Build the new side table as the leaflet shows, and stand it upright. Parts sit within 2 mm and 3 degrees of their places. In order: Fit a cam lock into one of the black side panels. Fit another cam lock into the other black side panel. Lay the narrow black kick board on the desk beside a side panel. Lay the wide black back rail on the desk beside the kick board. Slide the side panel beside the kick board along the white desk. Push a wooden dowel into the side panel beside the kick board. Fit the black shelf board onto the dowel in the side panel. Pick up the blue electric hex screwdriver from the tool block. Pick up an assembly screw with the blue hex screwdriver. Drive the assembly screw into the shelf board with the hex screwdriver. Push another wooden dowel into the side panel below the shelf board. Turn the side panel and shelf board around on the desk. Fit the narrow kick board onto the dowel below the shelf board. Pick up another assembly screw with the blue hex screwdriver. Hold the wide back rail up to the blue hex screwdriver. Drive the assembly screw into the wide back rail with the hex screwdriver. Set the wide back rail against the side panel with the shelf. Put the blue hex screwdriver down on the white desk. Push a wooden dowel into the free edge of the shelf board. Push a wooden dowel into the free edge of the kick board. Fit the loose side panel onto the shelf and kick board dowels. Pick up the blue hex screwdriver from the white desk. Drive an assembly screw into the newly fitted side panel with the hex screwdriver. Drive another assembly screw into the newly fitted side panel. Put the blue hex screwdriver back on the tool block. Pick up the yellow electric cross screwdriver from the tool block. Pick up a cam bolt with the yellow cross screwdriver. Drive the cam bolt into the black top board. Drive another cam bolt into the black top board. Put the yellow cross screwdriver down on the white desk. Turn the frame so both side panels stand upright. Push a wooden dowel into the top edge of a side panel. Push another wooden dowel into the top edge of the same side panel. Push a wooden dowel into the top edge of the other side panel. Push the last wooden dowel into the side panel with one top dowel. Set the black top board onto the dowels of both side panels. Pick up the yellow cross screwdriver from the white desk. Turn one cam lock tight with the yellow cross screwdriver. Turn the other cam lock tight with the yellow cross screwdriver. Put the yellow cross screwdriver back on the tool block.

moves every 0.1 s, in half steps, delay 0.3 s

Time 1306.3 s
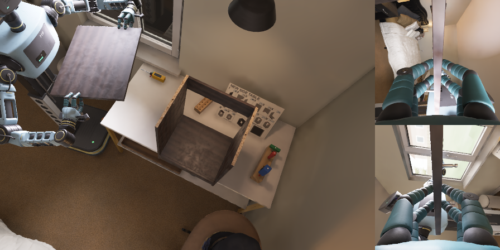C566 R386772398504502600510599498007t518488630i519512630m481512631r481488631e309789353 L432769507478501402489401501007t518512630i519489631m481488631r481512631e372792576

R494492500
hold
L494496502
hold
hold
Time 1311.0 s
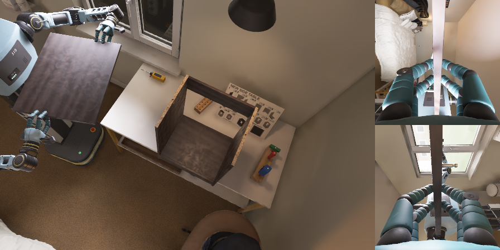C566 R357763366508499600500600501007t518488630i519512630m481512631r481489631e280780324 L407762473475501403500400499007t518512630i519489631m481488631r481512631e354791547

B507477530
Lt500466478i500548448m500548447r500451449 B509471539
B511465547
Rt501534478i500453449m500452446 B513460554
B515455561
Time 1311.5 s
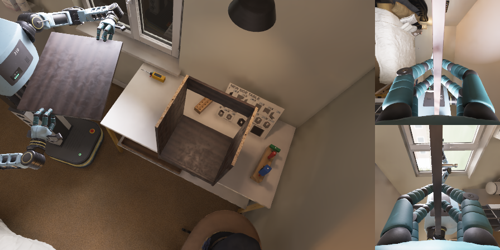C566 R363762368502500600499600500007t518488630i519512630m481512631r481489631e286780317 L408763478480500402500400500007t518512630i519489631m481488631r481512631e348791545

B517452567
B519448573
B520444577
B521441581
B522439584
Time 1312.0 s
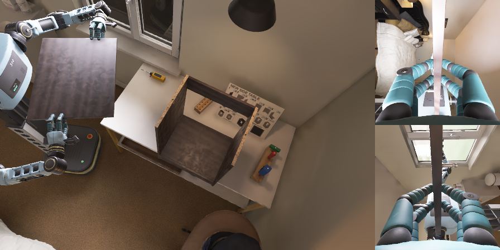C566 R378762363483500598499600500007t519488630i519512630m481512631r481488631e313780300 L400763480500500400500400500007t518512630i519489631m481488631r481512631e328791535

B523437586
B524436588
B524436588
B524437588
B523438586
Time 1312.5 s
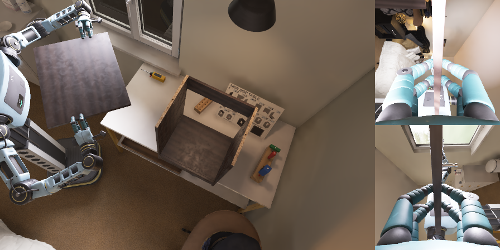C566 R401762363455500589499600500007t519488630i519512630m481512631r481488631e357780284 L388763480529501404500400500007t518512630i519489631m481488631r481512631e304791514

B522439584
B521441581
B520444577
B518448572
L496496501 B517452567
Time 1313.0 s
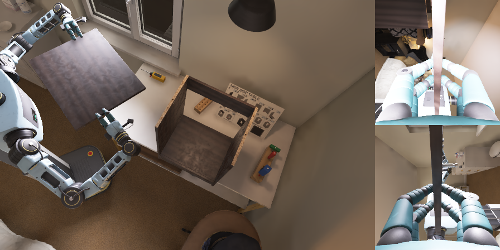C566 R425763371430500571499600500007t519488630i519512630m481512631r481488631e407780282 L377763479556501417501400500007t518512630i519489631m481488631r481512631e286791484

B515456561
B513460554
B511466546
B509472538
B507478530
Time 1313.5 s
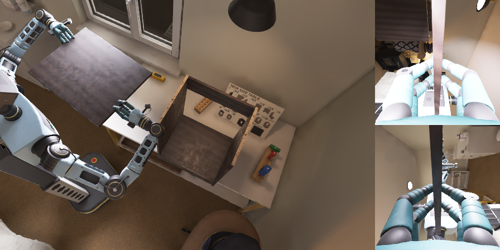C566 R442763382414500551499600500007t519488630i519512630m481512631r481488631e446780291 L368763474575501434501400500007t518512630i519489631m481488631r481512631e279791457

B505483522
B503490514
B502494506
B504489501
B509475499
